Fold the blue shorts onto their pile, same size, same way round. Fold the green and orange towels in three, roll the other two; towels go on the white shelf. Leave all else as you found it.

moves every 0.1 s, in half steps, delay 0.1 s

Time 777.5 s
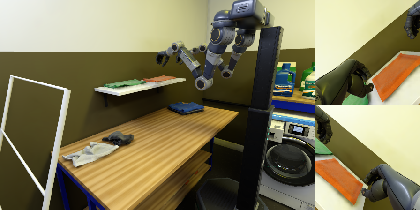C516 R542516636455586523423449538013t515532624i521561625m504560626r488560622l472562610e646535613 L504517592471586542549551429016t515469624i521436625m504439625r487438621l472436609e571543520

R454528532499500498500t500504500i500495500m500495500r500494500l501494500e481480519 L461528539499502498500t500496500i500503500m500505500r500504500l500504500
R457530529499498498500t500504500i500495500m500494500r500494500l500494500 L462532536499502498500t500496500i500503500m500505500r500504500l500504500
R460532530499498498500t500504500i500494500m500494500 L463534535499502498500t500496500i500503500m500505500r500504500l500504500
R461536529498500497500t500505500i500495500 L467536532497500500500t500496500i500504500m500505500r500505500l500504500
R462540526t500505500 L468540531497500500500t500496500i500504500m500503500r500505500l500504500
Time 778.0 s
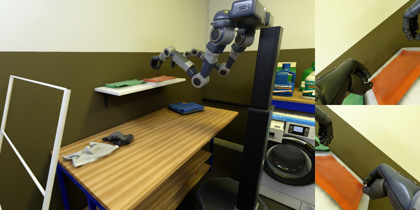C516 R530525645457588521421452538000t515538624i521553626m504551626r487552622l472553610e640531617 L493526603474588540549548427005t516463624i521441625m504447625r487444621l472443609e567539525

R463546525500500497500t500502499i500497499m500499499 L468544531496500498500t499496500i500504500r500504500l500504500
R466550525500500497500t501510496i499493497m500497498 L470550530t499496500i500504500
R469550523499500498500t501512495i499493497 L473550527499500498500t500497500i500504500
R473550520499500498500t500504499i500497499m500499500 L477550522499500498500i500504500
R478542514499500498500i500497499 L481542519t500497499i500501500m500501500
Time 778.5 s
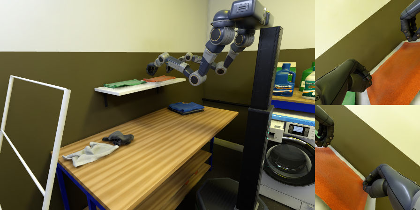C516 R520539653459589520420455539000t515542623i521551625m504549625r487551622l472553610e635529617 L484539612475589538550545426000t515459625i521446625m504449625r487449621l472447609e563536527

R484534509499502498500 L487536512499500498500t501487495i500505497m500503498
R492520506 L492522506t502485495i500506497m500504498
R498506501 Lt501488496m500504498r500504500l500504500
Rt502513495i499491496m501495498r500496500l500496500 Lt503480491i499511496m501507497
Rt503523490i498485494m501493497 Lt503475487i498514494m501508496
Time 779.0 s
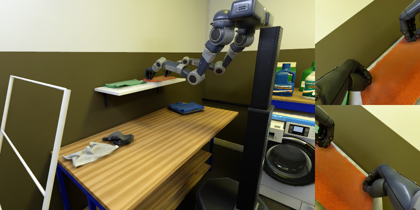C516 R516546655461590520420456540000t515541624i521551626m504549625r487551622l472553610e633528617 L481546615476590537550544425000t515455624i522446625m504450625r487451622l472450609e562536528

Rt504527487i498483493m501492496 L502500499
hold
R500502497
R500504497 L500502497
R502504499 L502504499
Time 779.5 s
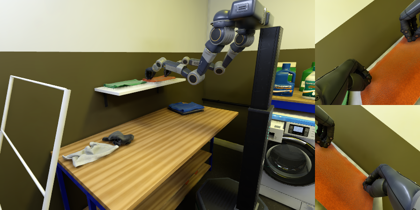C516 R516546655460590520420456540000t514544623i521550625m505548625r487547622l472549610e633528616 L481546615476590537550544425000t515452622i520445625m504452625r487453621l472451609e562536528

R502502499 L502504499
R502502499
L499502498
R498500501 L498502501
R497500502 L497500502
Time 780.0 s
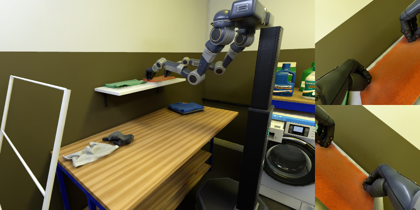C516 R516547655460590520420456540000t514544623i521550625m505548625r487547622l472549610e632528617 L481547615476590537550544425000t515452622i520445625m504452624r487453621l472451609e562535528

R495500504 L495500504
R495500504 L494502505
R494500505 L492502506
R494500505 L490500507
R492500506 L489500508
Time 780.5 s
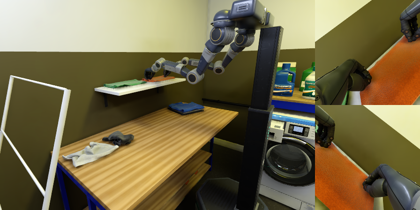C516 R515547657460590519420456540000t514544623i521550625m505548625r488547622l472549610e631527617 L479547617476590537550544425000t515452622i520445625m504452624r487453621l472451609e560534529

R490498507 L490500510
R490500507 L488500511
R490500507 L487500510
R492498506 L490500507
hold
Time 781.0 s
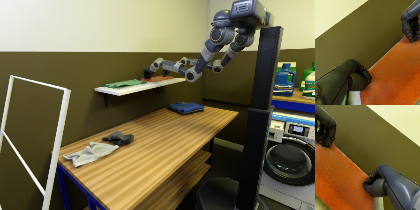C516 R512547659460590520420456540000t514544623i521550625m505548625r488547622l472549610e628524618 L476547620476590537550544425000t515452622i520445625m504452624r487453621l472451609e557531531

hold
hold
R503490498 L503490498
R502480496e498488511 L502480496e503494510
R504468495 L504470495
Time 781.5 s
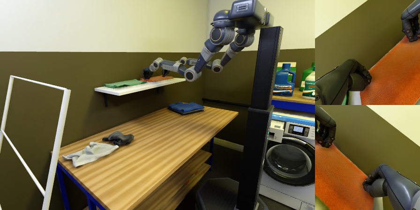C516 R512546659461590520420456540000t515544623i521550625m505547625r488547622l472549610e628524619 L475546620476590537550544425000t515452622i520445625m504452624r487453621l472451609e557530532

R508460494 L507460492
R511456492500500497500 L510454490497500500500
R513454488499498496500 L514452489496500498500
R514454485496498495500t503521490i499487494m499496497r500504500l501504500 L515454486496500498500m501505497r500496500l501497500
R515456486496500495500 L515456484496500498500l501496500
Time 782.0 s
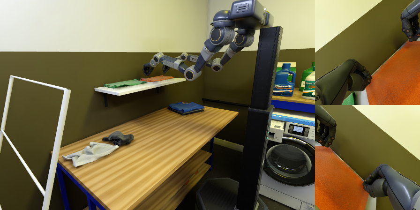C516 R514535658462591519418458540000t515544623i521550625m505547625r488547622l472549610e629521622 L478535618477591535550542425000t515452622i520445625m504452624r487453621l472451609e557529534

R519458486498500494500t503517493i498489495m500497498 L517458483495500496500
R523458483499500496500t502511495i497492497m500499499 L520458480495500496500t503481491i500514494m500505497
R524458482498500497500t500502498i498496498m500501500 L522458476496500498500t501490495i500509497m499502499
R525460479496500495500t500498500i500497499m499501501 L525460474498500497500t500499499i500504499m499500500
R525464479498500494500i500498499 L525464474496500498500t500503500i499501500m499499501
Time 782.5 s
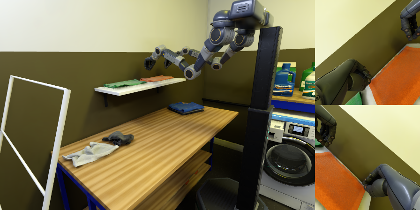C516 R519524654466593516417462541000t514544623i521551626m504549625r488551622l473553610e630518624 L483524613479593531552538423000t515452622i522445626m504451625r487449621l473448609e557528535

R526468481499500496500m500501500 L524470475496500498500
R523474483 L519476479498500497500
R515482486499500498500 L515482484498500497500m500499500
R508492491m500499500e500490507 L510488490
hold
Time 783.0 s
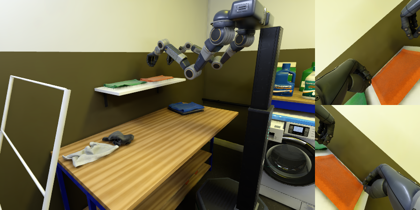C516 R525517650469594515416465541000t514542623i522552626m504550625r488551622l473553610e631517626 L488517607481594529553535422000t515455623i521445626m503451625r487449621l473448609e558527536

hold
hold
R513498488t500499500i500501500m500502500r500502500l499502500 L511500484t500502500i500500499m500498500r500498501l499497501
R526498478t500489501i501510502m500510501r500509500l498510501 L521498472t499512502i500491501m499490501r500490501l497489502
R541498467t500479501i502520501m500520501r500520500l499520500 L532498459501498502500t499523502i501482501m500478503r500479501l499481501
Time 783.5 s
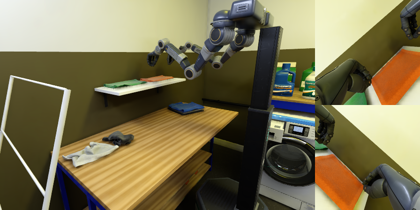C516 R526517648469594515416465541000t514541623i522553626m503551625r488552622l472554610e633518626 L489517606481594529553534422000t515457623i521445626m503449625r487448622l472445610e559529535

R549498459501502502500t500478501i499521500m501521501r500517500l501519500 L540498450t500524501i500481500m501478500r501483500l501482500
R555498457m501515499l501513499 L544500445501496502500r501491499l501489499
R557500456501500502500i499506499r500507500l501507499 L544500442503496500500r500493499l501493499
R556500458501500502500i500502499r500505500 L543500443503496500500t500501500i500499500
R553500461t501500500i500500499e532522486 L540500446
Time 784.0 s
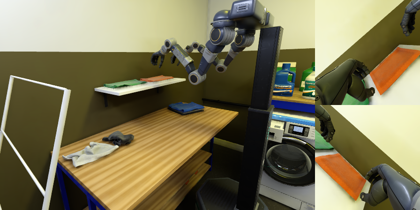C516 R540517637467593517417463542042t514518624i522575626m504575625r487574622l472577609e642528621 L500517592479593530554537425043t515482624i521424626m504425625r488426622l472424610e566538526

R551500465500502500500e530518487 L537500445500498500500
R551504468 L535502449497496500500
R550510470498500497500 L534510452496496498500
R549520472498500494500 L533520453496496495500
R547532473498500494500 L533532453496496495500
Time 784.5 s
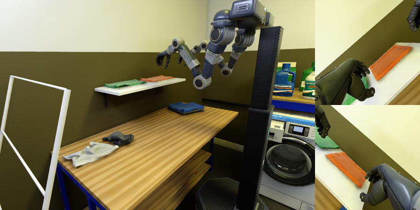C516 R554519629468593517417464543042t515518624i521575625m504575625r487576622l473578609e651534615 L510519578478593529557536426042t515482624i521424626m504425625r487424622l472423609e572544517

R548542474497500492500 L530542453495498496500
R548550477 L527550455495496496500
R545558479496500495500e542540429 L525556457495496496500
R541560482496500495500 L523558461495496496500
R538556487498500494500 L519556466495496496500
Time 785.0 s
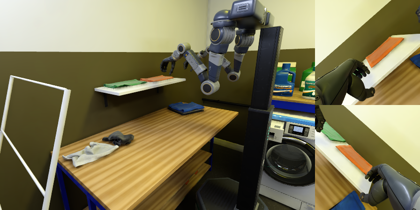C516 R567532623473595514416469544042t515518624i521575625m504575625r487576622l473578609e661545596 L517532566481595524561531427042t515482624i521424626m504425625r487424622l472423609e582550500

R529546489 L515548474
R520536493499500496500 L511536482499500498500
R512518496 L504520489499500498500
R504506499
hold
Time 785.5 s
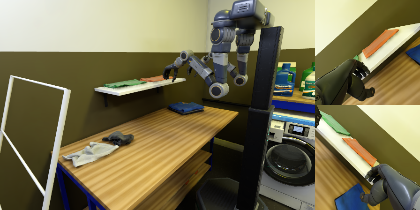C516 R573542621476596513415472544042t515518624i521575625m504575625r487576622l473578609e663550580 L520542560482596521563528427042t515482624i521424626m504425625r487424622l472423609e587551490

L503498500
hold
hold
hold
R503498498 L503498498
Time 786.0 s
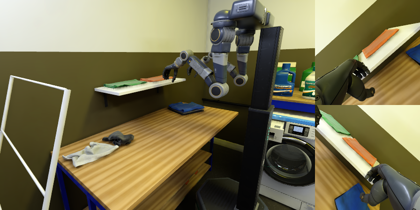C516 R573542621476596513415473544042t515518624i521575625m504575625r487576622l473578609e663550580 L520542561482596521563528427042t515482624i521424626m504425625r487424622l472423609e587551490

R503498498
hold
hold
B500501500
B500505500
B499512500
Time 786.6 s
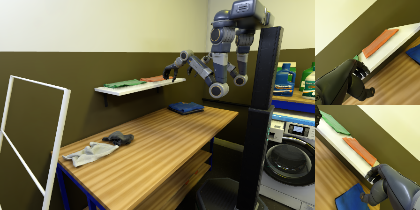C516 R573542621476596513415472544042t515518624i521575625m504575625r487576622l473578609e662550580 L520542561482596521562528427042t515482624i521424626m504425625r487424622l472423609e587551490

B499518500
B498524500
B498530500
B497535500
B497540500
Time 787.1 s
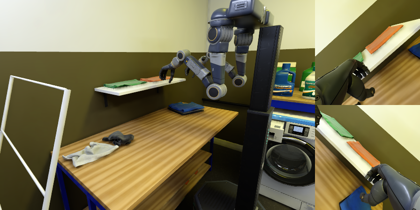C516 R564542609476596513415473544042t515518624i521575625m504575625r487576622l473578609e653550568 L511542549482596521563528427042t515482624i521424626m504425625r487424622l472423609e578551478

B497544500
B497549501
B496553501
B495557500
B495559500
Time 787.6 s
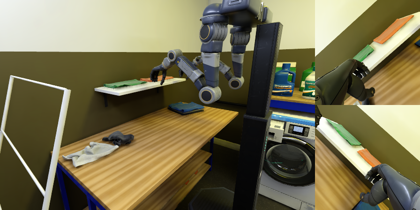C516 R547542587476596513415473544042t515518624i521575625m504575625r487576622l473578609e637550546 L494542527482596521563528427042t515482624i521424626m504425625r487424622l472423609e561551456

B496562500
B496564501
B495566501
B495567500
B495567500
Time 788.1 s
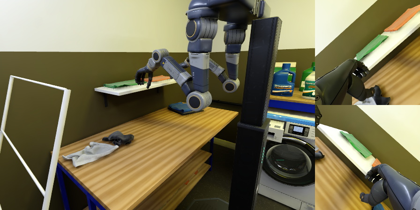C516 R525542558476596513414473544042t515518624i521575625m504575625r487576622l473578609e615550517 L472542498482596521563528427042t515482624i521424626m504425625r487424622l472423609e540551427

B495567500
B495566501
B495565500
B495563500
B496561500
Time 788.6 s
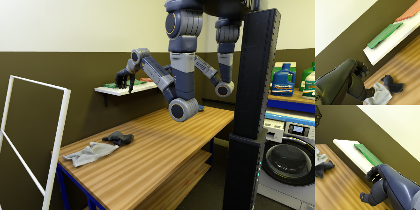C516 R503542528476596513414473544042t515518624i521575625m504575625r487576622l473578609e593550488 L450542468482596521563528427042t515482624i521424626m504425625r487424622l472423609e518551398

B496558501
B496555501
B496551500
B496547500
B497543500
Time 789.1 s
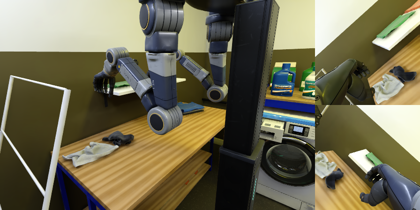C516 R484542504476596513414473544042t515518624i521575625m504575625r487576622l473578609e575550464 L432542443482596521563528427042t515482624i521424626m504425625r487424622l472423609e500551374

L506498501 B497538500
B498532500
B498526500
B499521500
B499515500
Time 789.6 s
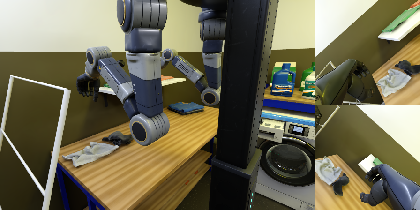C516 R474542490476596513414473544042t515518624i521575625m504575625r487576622l473578609e564550450 L422542430482596521563528427042t515482624i521424626m504425625r487424622l472423609e490551360

B499509500
hold
hold
hold
hold
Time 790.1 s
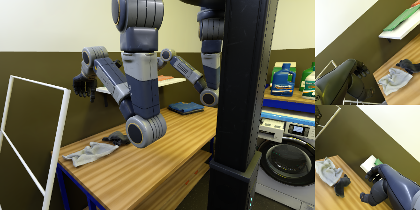C516 R473542489476596513414473544042t515518624i521575625m504575625r487576622l473578609e563550449 L421542428482596521563528427042t515482624i521424626m504425625r487424622l472423609e488551358

hold
hold
hold
R503506498e501508502 L503506498e498508501
R503518498e501520502 L502518499e498520501
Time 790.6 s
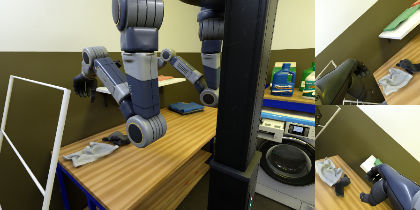C516 R473543489476596513414473544042t515518624i521575625m504575625r487576622l473578609e563550448 L421543428482596521563528427042t515482624i521424626m504425625r487424622l472423609e488552358

R502530499e500532503 L502530499e500532503
R502540499e499540498 L502540499e502538499
R502550499e498544484 L502550499e504542492
R502548499e499544486 L500548497e504540495
R500542497e500540497 L503540498e500540500
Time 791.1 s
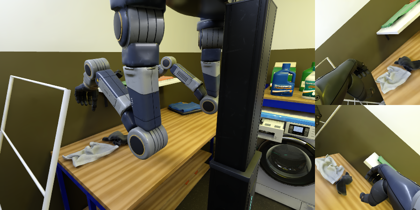C516 R473554489476596513414472544042t515518624i521575625m504575625r487576622l473578609e563561446 L421555428482596521563528427042t515482624i521424626m504425625r487424622l472423609e489562357

R503538498e500540503 L502538499e498540501
R503540498e500540503 L502538499e498540501
R502540499e501540502 L502538499e500540503
R502540499e500540503 L502538499e501540502
R502538499e500540503 L502540499e498540501
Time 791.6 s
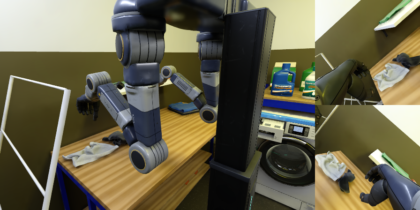C516 R473566489476596513414473544042t515518624i521575625m504575625r487576622l473578609e563572445 L421566428482596521563528427042t515482624i521424626m504425625r487424622l472423609e489573357

R502536499e501540504 L500538497e498540501
R502538499e501540504 L500538497e498540501
R502538499e501540504 L502538499e500540503
R503540498e501540502 L502540499e501540502
R503538498e502540503 L503538500e500540503
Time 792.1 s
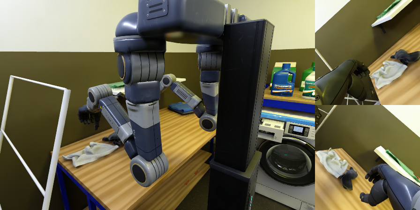C516 R473577489476596513414473544042t515518624i521575625m504575625r487576622l473578609e563583446 L421577428482596521563528427042t515482624i521424626m504425625r487424622l472423609e489584357

R502532499e502538516 L502530499e496540508
R500520497e502530526 L502518499e494534512
Re500514517
hold
L502500496
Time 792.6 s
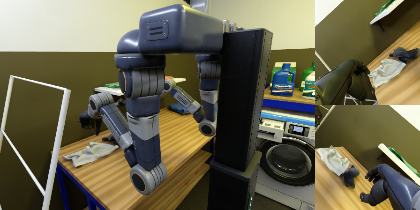C516 R473581489476596513414473544042t515518624i521575625m504575625r487576622l473578609e563589449 L421581429482596521563528427042t515482624i521424626m504425625r487424622l472423609e488591359

hold
hold
R495512504500504500500t500497500i500503500m500503500r500503500l500503500
R487526510500508500500
R481540514500512500500
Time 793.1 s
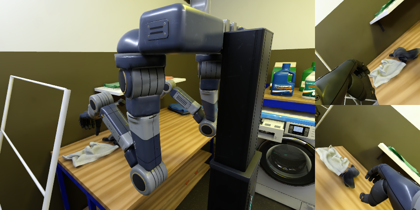C516 R472584490476596514416473546046t515516624i521577625m504577625r487578622l473580609e563590447 L421582428482596521563528427042t515482624i521424626m504425625r487424622l472423609e488591358

R477548517500516500500
R473554517501520502500
R470558520501520502500
R467560522500520500500
R468560524499522498500
